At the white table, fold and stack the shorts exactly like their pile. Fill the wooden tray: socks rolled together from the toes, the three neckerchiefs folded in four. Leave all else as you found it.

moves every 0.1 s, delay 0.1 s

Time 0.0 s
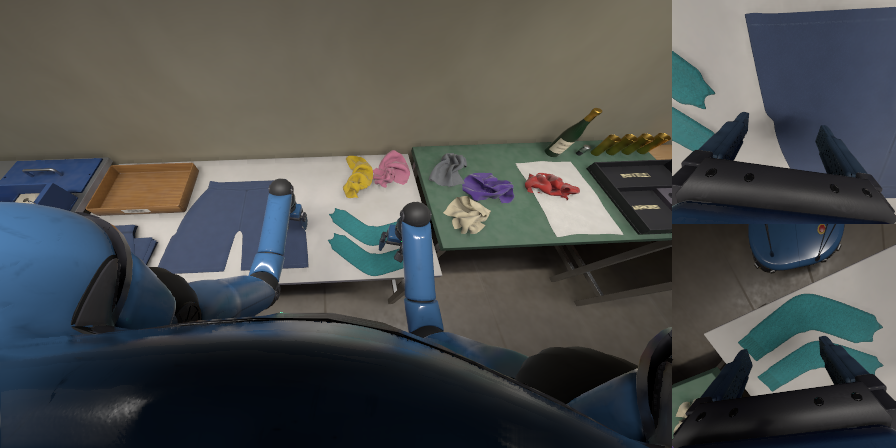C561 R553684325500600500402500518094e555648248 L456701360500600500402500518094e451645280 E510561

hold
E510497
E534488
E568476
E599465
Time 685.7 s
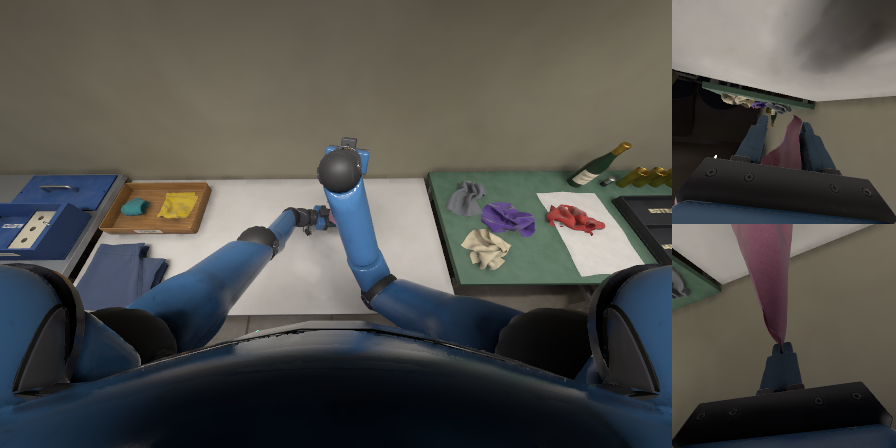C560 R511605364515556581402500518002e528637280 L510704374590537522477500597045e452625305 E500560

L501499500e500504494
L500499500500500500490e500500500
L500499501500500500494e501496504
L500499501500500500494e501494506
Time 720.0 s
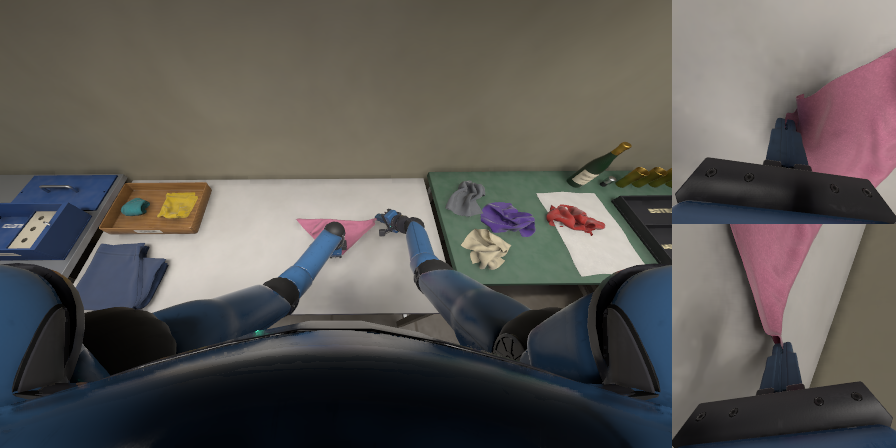C560 R549723387456566561449426544002e563637288 L500733343502600503497497600002e465641277 E500560

L500491501
L500488501
L500487501
L500487501
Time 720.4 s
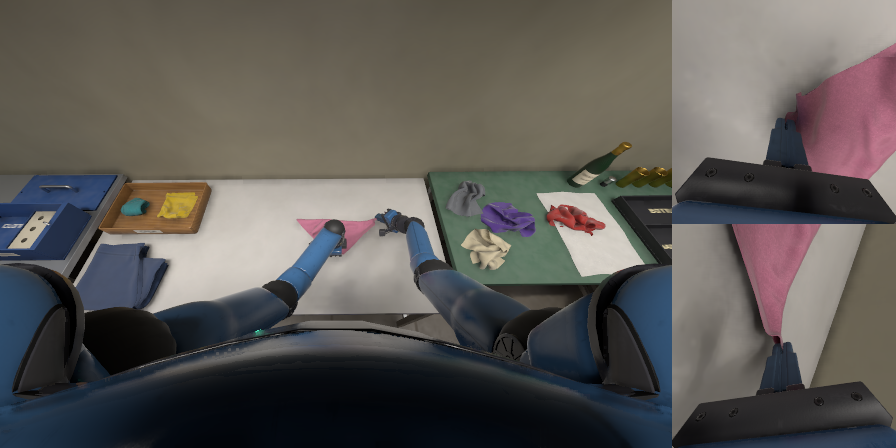C560 R549723387456566561449426544002e563637288 L500729343502600503497497600002e464642276 E500560

L500487501
L500487501
L500489502
L500492502
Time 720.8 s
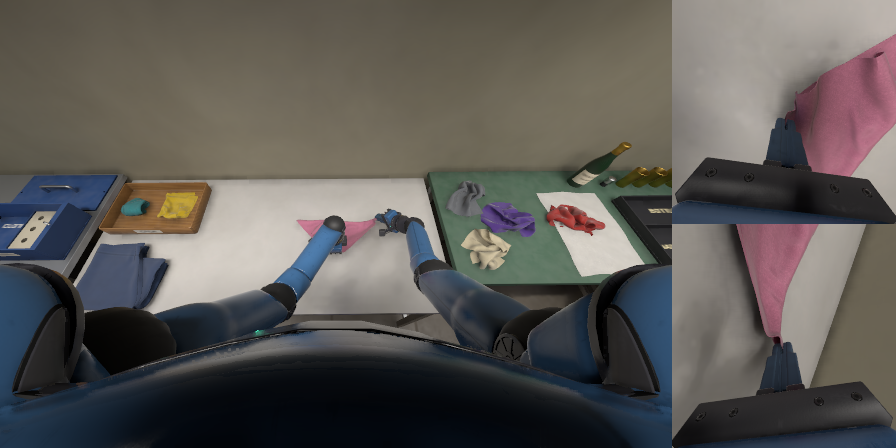C560 R549723387456566561449426544002e563637288 L500723344502600503497497600002e463642274 E500560

L500495501
hold
hold
hold
R499499499498502504500 L500499499502501499500
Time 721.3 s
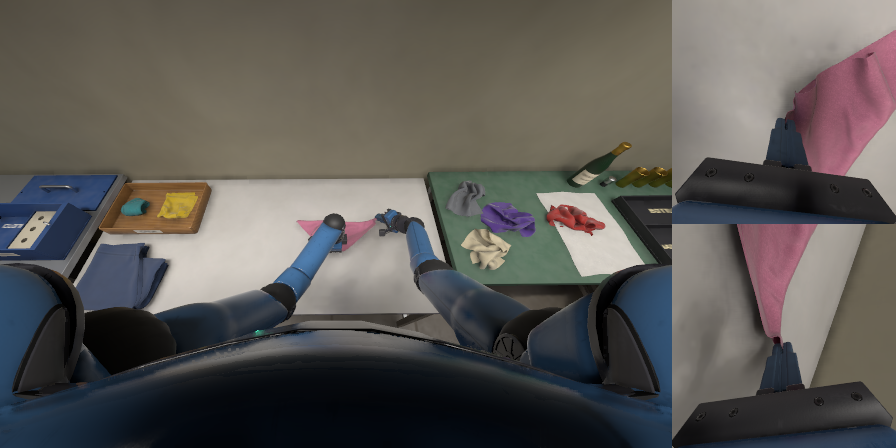C560 R549723387456566561449426544002e563637288 L500722344502600503497497600002e463642274 E500560

R499499499495504507500 L499497499504503498500
R499498499494504508500 L499494498504503497500
R499496497494504508500 L499492498504503496500
R499495496494504508500 L498490498504503496500
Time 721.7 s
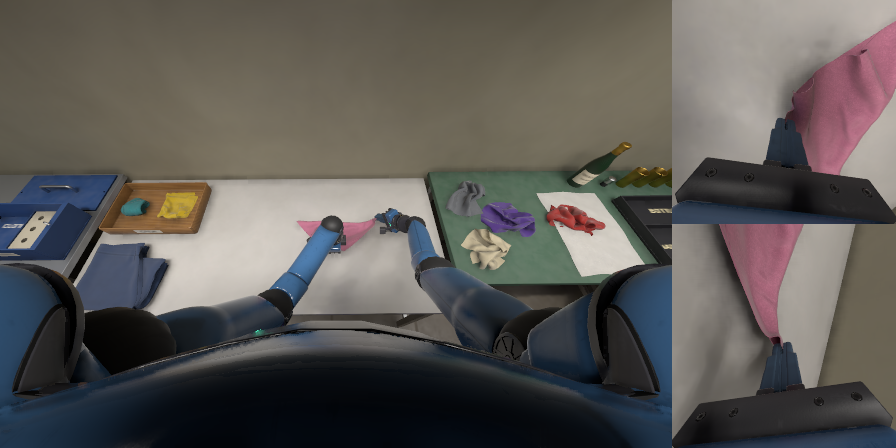C560 R549722386452566558460425552002e564636289 L500720344507599509501491600002e460645269 E500560

R498495496494504508500 L497488497504503497500
R498494496494504508500 L497486496504503497500
R498492495494504508500 L497485496504503497500
R498491494494504508500 L497484497503503497500
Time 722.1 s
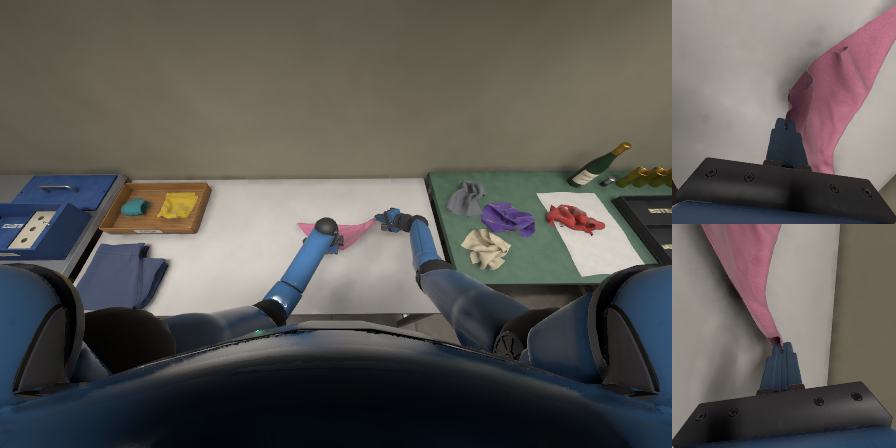C560 R548720385448565555473426561002e564638287 L499714342512598514505485599002e456647263 E500560

R497491494494504508500 L497483496503503497500
R497491494494504509500 L497482495504503497500
R497490495494505509500 L497481496504503497500
R497489494494504508500 L496481496504503497500
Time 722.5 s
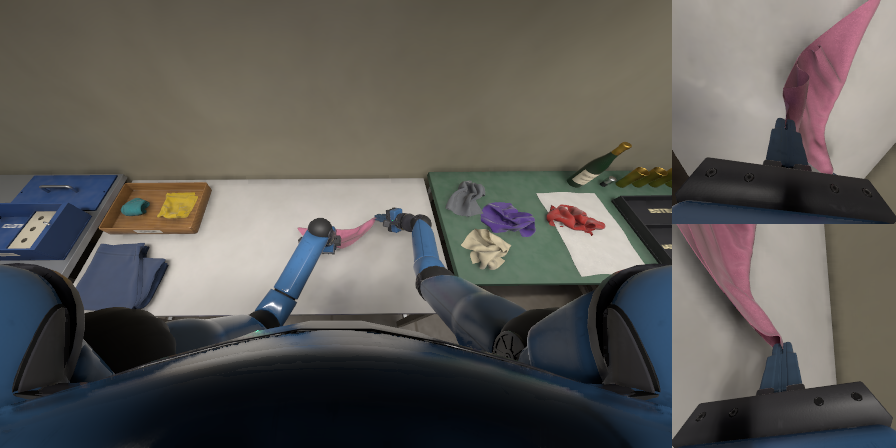C560 R547716382443563553487429570002e564640283 L497706341517597519509479597002e453648257 E500560

R496489493494504508500 L496482496504503497500
R497488494494504508500 L496483496504503496500
R497488494494504508500 L496483496504503496500
R497487494494504508500 L496484496504503497500
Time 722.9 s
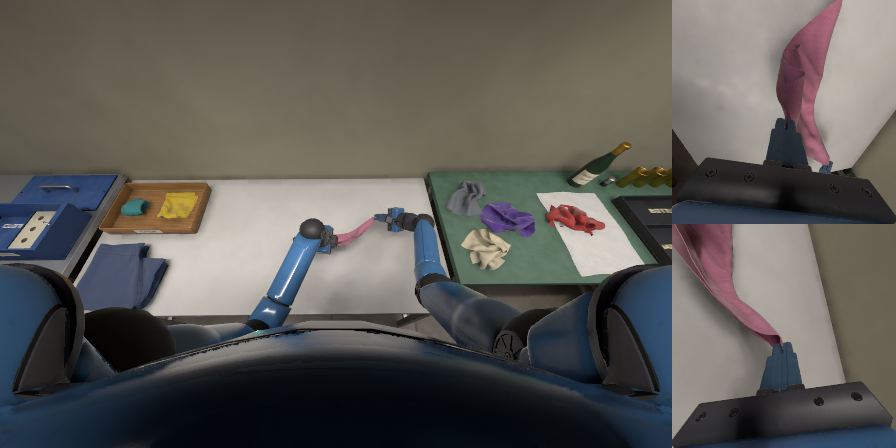C560 R545711379439561551499435576002e564642279 L496698339524594524512473595002e450649252 E500560

R497487494494504508500 L496485496504503497500
R498487494492504508500 L496486497504503498500
R498486494491504507500 L495487497505503499500
R498486494490505507500 L494487497506503499500
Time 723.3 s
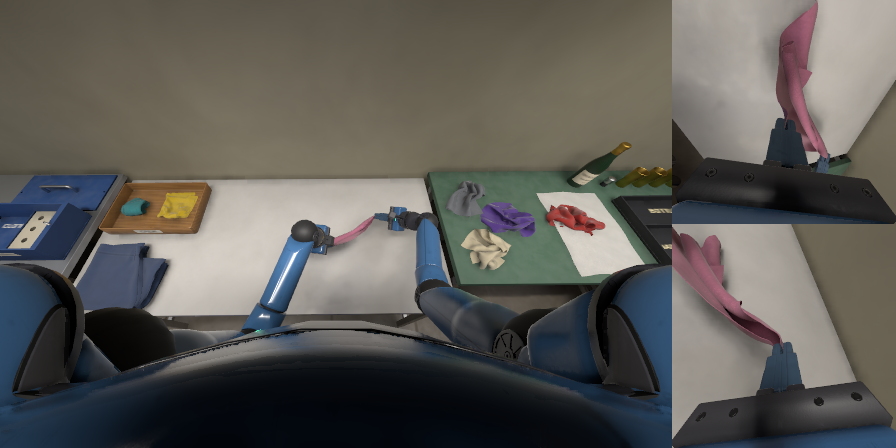C560 R545705377435559548511445583002e563643276 L494692337528592529515466593002e448649247 E500560

R498485493490505507500 L494486498506503499500
R498484491490504507500 L493486498505503499500
R499483491490504507500 L492486498505503498500
R499482491490504507500 L492486499506503498500
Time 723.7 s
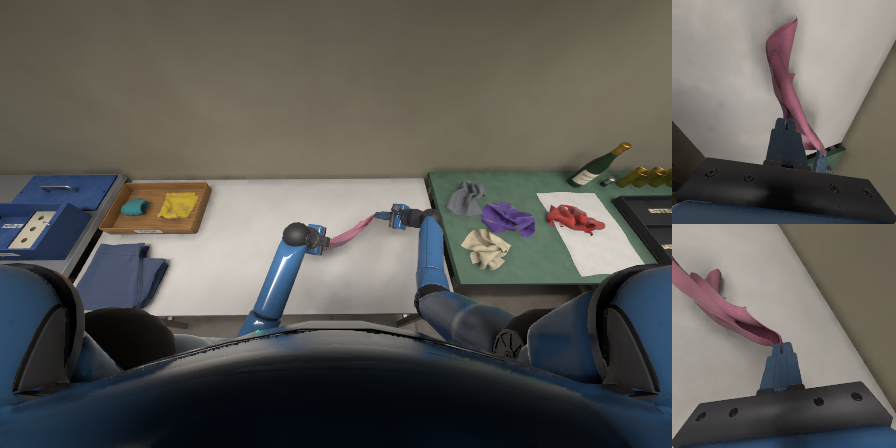C560 R544698373433560544523460589002e563644273 L491686337531588535519458589002e446650242 E500560

R499482490490504507500 L492486500506503499500
R499482490490504507500 L492486500506503499500
R499482490490504506500 L492485500506502499500
R499482489490505506500 L491486500506502499500
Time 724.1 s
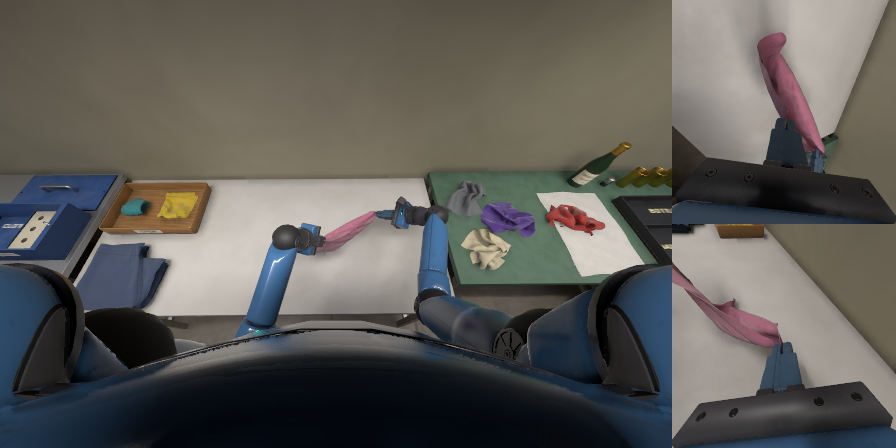C560 R544690369429559539532477592002e562645270 L487679337534584542521450584002e445649238 E500560

R499482489490505507500 L491486500506503499500
R498481489490504507500 L492486500505503499500
R498482489490504507500 L492487500505503499500
R498483490490504507500 L492487500506503499500
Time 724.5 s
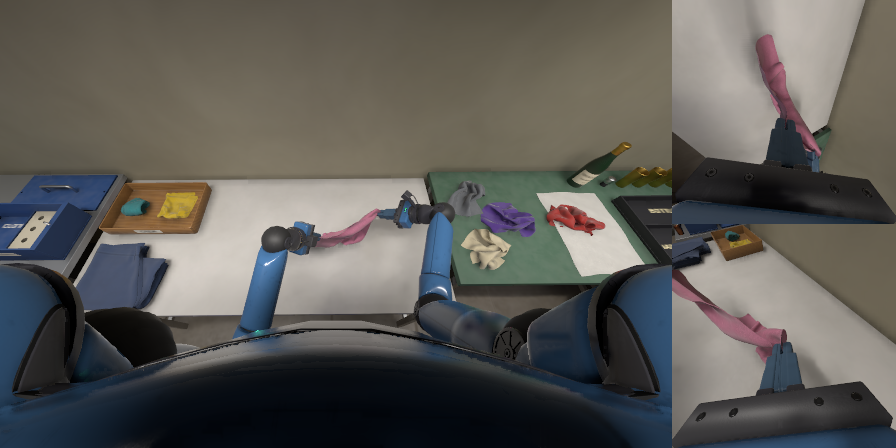C560 R543682364426558536540495591002e562646267 L483673337538580547524443579002e445649234 E500560

R498483490490504507500 L492487501506502499500
R498483490490504507500 L493488500506502498500
R498484490490504507500 L493488500506503499500
R497485490491504505500 L493488500505503499500
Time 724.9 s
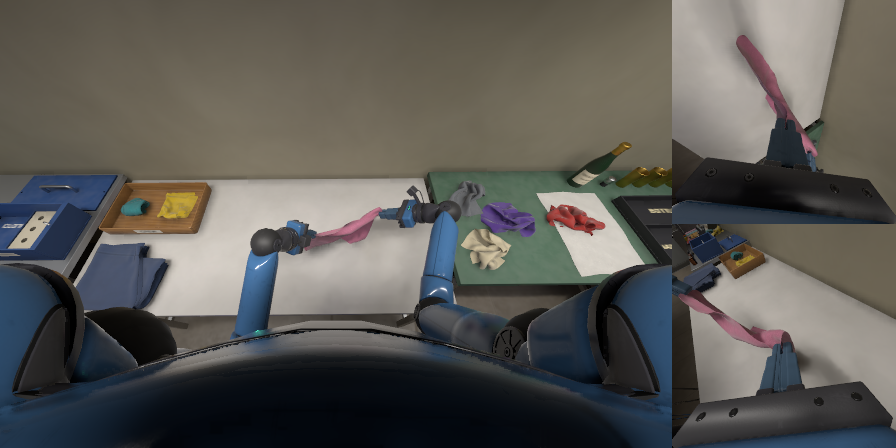C560 R542675360423555532545513588002e562646266 L480668337541575552526436572002e445649231 E500560

R497485490492503504500 L493487500505502499500
R497484489492502503500 L493488500504501500500
R497484489491502503500 L493488500504501500500
R496484489491502503500 L492487500505502500500
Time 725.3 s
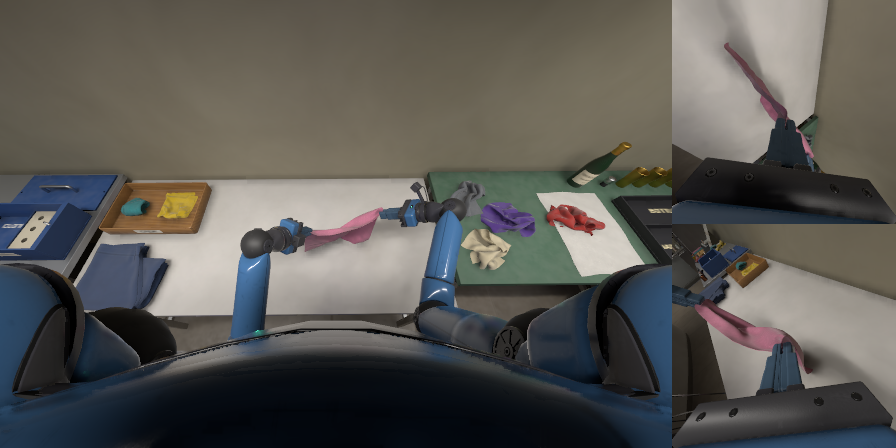C560 R541668355421555528548526583002e562647264 L477662337543571556527431567002e445649229 E500560

R496483488492502504500 L492487500505502500500
R496483487492502504500 L492487500504501500500
R496483487491502503500 L492487500504501500500
R495483488491502503500 L493487500505502499500
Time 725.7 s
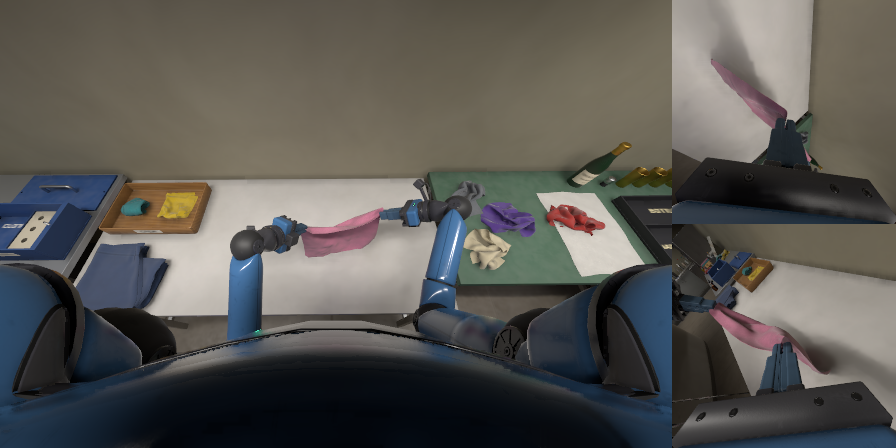C560 R539660350420555524550539577002e561647262 L473657337544567559529427562002e446648228 E500560

R495484488492502503500 L493488500505502500500
R495485488492502503500 L493488501504502500500
R496485489491502503500 L493489501504501500500
R496486490491502503500 L494490501505501500500
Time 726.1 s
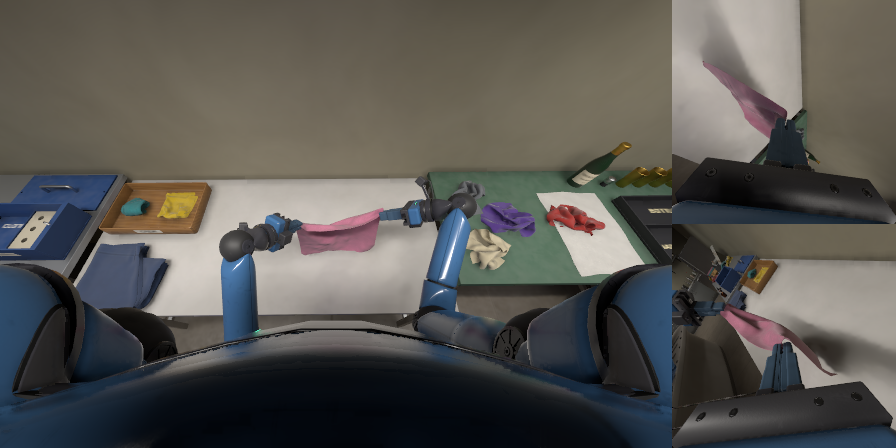C560 R537654345418554520550551570002e561647261 L470652337546563563530423556002e448648228 E500560

R496487491492502503500 L494490500505502500500
R496489491492503504500 L495491500504502499500
R497490492492503504500 L496493500504501499500
R497491493492502503500 L497494500505501500500
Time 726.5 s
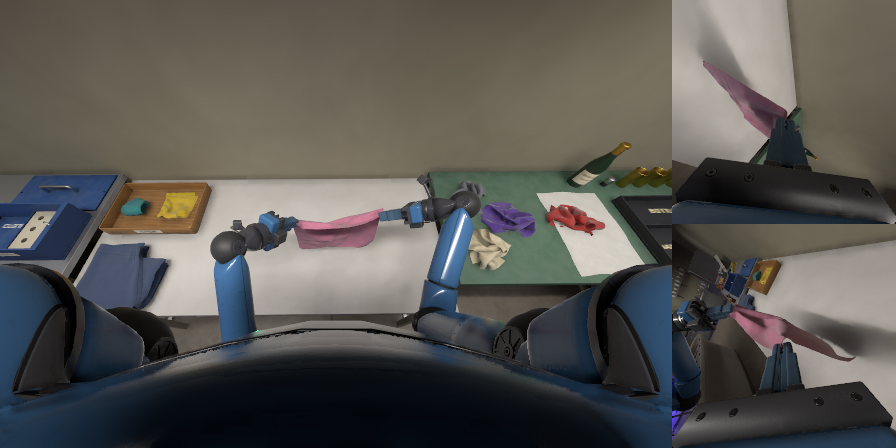C560 R535649341416552517550562561002e561648261 L468648337548558566530419550002e449648227 E500560

R498493495491502503500 L497495500505502500500
R499495497491502503500 L498496500504502500500
R499497498492502503500 L499498501504501500500
hold
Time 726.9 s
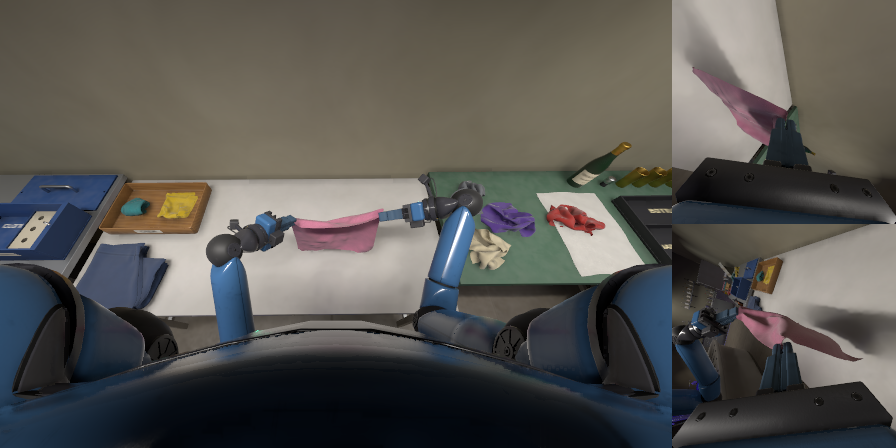C560 R535646339415550513549570552002e561647262 L467646337550554568532416544002e449648226 E500560

L500499500
L500499499
hold
hold
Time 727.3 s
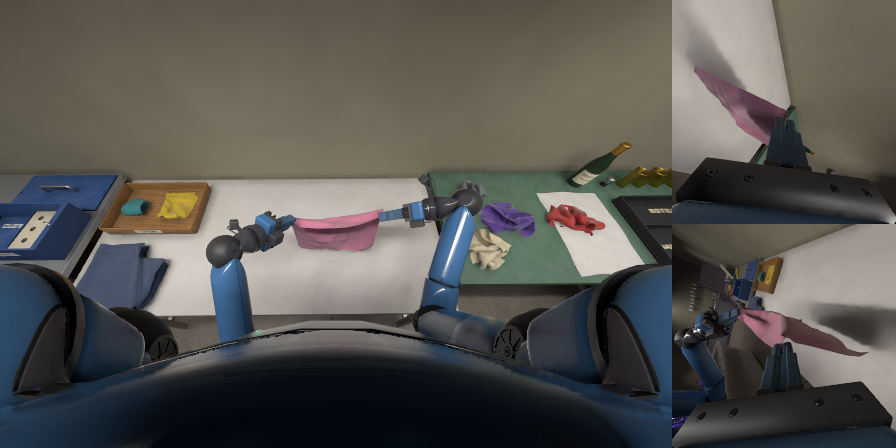C560 R535646339414550513549572550002e561647262 L467646337550553569532415543002e449648225 E500560

hold
hold
hold
hold
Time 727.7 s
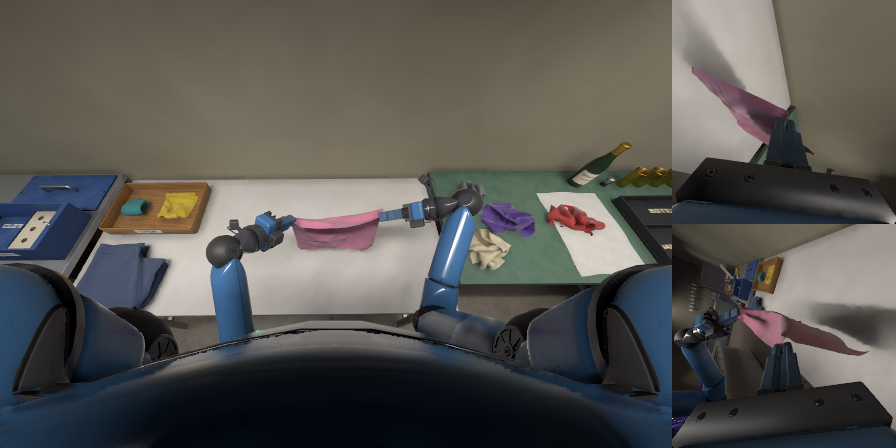C560 R535646339414550513549571550002e561647262 L467646337550553568532415543002e449648225 E500560

hold
hold
hold
hold
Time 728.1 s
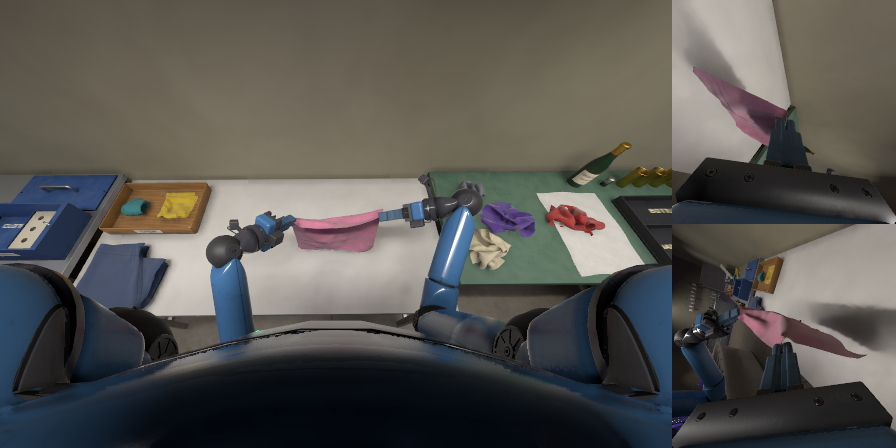C560 R535646339414550513549571550002e561647262 L467646337550553568532415543002e449648225 E500560

hold
hold
hold
hold
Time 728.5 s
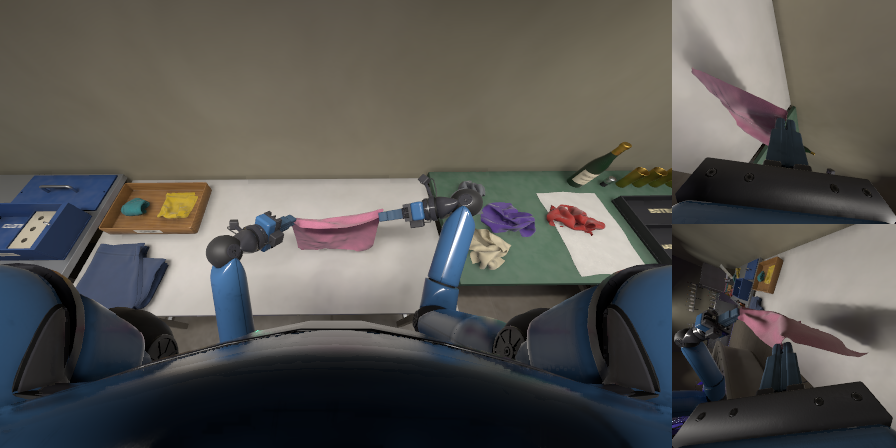C560 R535646339414550513549571550002e561647262 L467646337550553568532415543002e449648225 E500560

hold
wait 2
R500502500498501500500 L500502500
R501505500497502500500 L499506500500501500500
R501509500497502499500 L499510500
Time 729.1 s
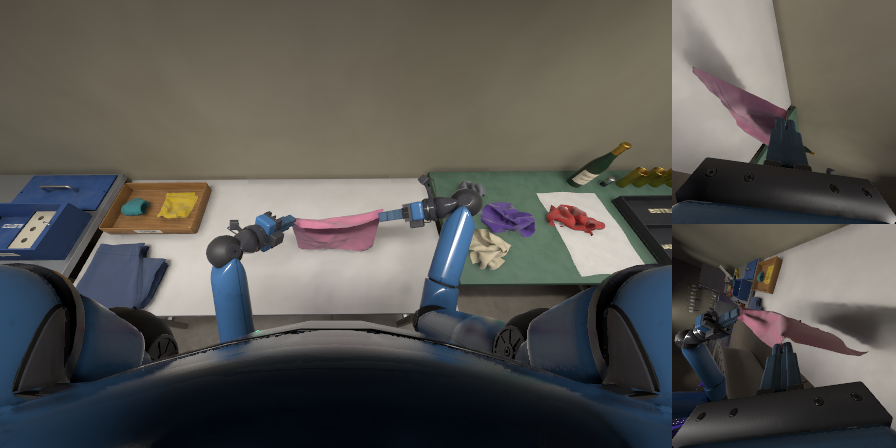C560 R535647339414550513550573548002e561647262 L467647337550553568532416543002e450648225 E500560

R501512500497502499500 L499512500
R501515500497502499500 L499514500
R501516500497502499500 L498516499499500500500
R501514500497502499500 L498515499
